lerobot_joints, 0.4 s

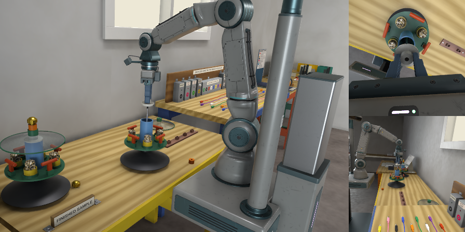R joints -17 6 -17 111 2 64 -33, 465 13 280, -1 0 -100, 54 -84 0, 25. Torso joints 460. Base. Camera -296 884 570, 56 -78 -29, -80 -60 7
{"j1.pos": -17.4, "j2.pos": 6.0, "j3.pos": -16.7, "j4.pos": 110.5, "j5.pos": 1.9, "j6.pos": 64.1, "j7.pos": -32.7, "grip.pos": 22, "t1.pos": 459.5, "forward.pos": 0.0, "left.pos": 0.0, "turn_left.pos": 0.0}

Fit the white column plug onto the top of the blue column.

{"j1.pos": -17.3, "j2.pos": 6.4, "j3.pos": -16.6, "j4.pos": 111.3, "j5.pos": 2.0, "j6.pos": 63.0, "j7.pos": -32.9, "grip.pos": 10, "t1.pos": 459.5, "forward.pos": 0.1, "left.pos": 0.0, "turn_left.pos": 0.0}
